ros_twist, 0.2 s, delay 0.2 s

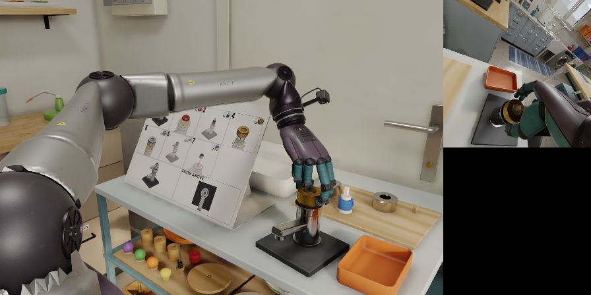R 601 -22 129, 1 0 -100, -41 -91 -1, 59, tips 15 10 124, 23 84 126, 6 84 125, -10 40 66, -21 39 60. Base. Camera -39 -345 462, 71 62 -32, 66 -75 -1

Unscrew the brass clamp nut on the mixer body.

twist: {linear: {x: -0.002, y: 0.000, z: 0.002}, angular: {x: 0.00, y: -0.01, z: -0.03}}
gripper: {position: 0.030}
thumb: {thumb_x: 0.000, thumb_y: 0.000, thumb_z: 0.000}
index: {index_x: 0.000, index_y: 0.003, index_z: -0.002}
middle: {middle_x: 0.000, middle_y: 0.003, middle_z: -0.001}
ring: {ring_x: 0.000, ring_y: 0.000, ring_z: 0.000}
little: {little_x: 0.000, little_y: 0.000, little_z: 0.000}
cmd_vel: {linear: {x: 0.000, y: 0.000}, angular: {z: 0.00}}
